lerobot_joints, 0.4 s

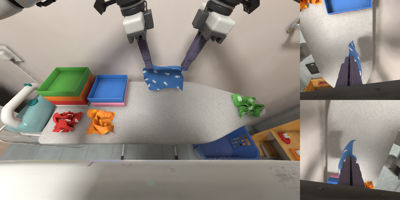R joints 107 39 -87 92 -69 92 -35, 480 -138 1099, 1 22 -98, -100 0 -1, 2. L joints 107 19 -88 81 -69 88 -25, 482 5 1098, 0 -23 -97, 100 0 0, 2. Torso joints 382. Base. Head 0 55. Camera 142 0 1340, 57 0 -82, 0 -100 0
{"right_j1.pos": 106.5, "right_j2.pos": 38.9, "right_j3.pos": -86.9, "right_j4.pos": 91.5, "right_j5.pos": -69.5, "right_j6.pos": 92.4, "right_j7.pos": -34.7, "right_grip.pos": 2, "left_j1.pos": 107.1, "left_j2.pos": 18.6, "left_j3.pos": -88.3, "left_j4.pos": 81.3, "left_j5.pos": -69.0, "left_j6.pos": 87.5, "left_j7.pos": -25.3, "left_grip.pos": 2, "t1.pos": 381.9, "forward.pos": 0.0, "left.pos": 0.0, "turn_left.pos": 0.0, "pan.pos": 0.0, "tilt.pos": 54.9}

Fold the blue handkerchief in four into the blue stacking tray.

{"right_j1.pos": 108.0, "right_j2.pos": 44.5, "right_j3.pos": -85.2, "right_j4.pos": 105.7, "right_j5.pos": -66.9, "right_j6.pos": 91.1, "right_j7.pos": -25.6, "right_grip.pos": 3, "left_j1.pos": 110.2, "left_j2.pos": 23.7, "left_j3.pos": -88.1, "left_j4.pos": 96.6, "left_j5.pos": -66.7, "left_j6.pos": 85.4, "left_j7.pos": -15.3, "left_grip.pos": 0, "t1.pos": 382.5, "forward.pos": 0.2, "left.pos": 0.0, "turn_left.pos": 0.0, "pan.pos": 0.0, "tilt.pos": 54.9}
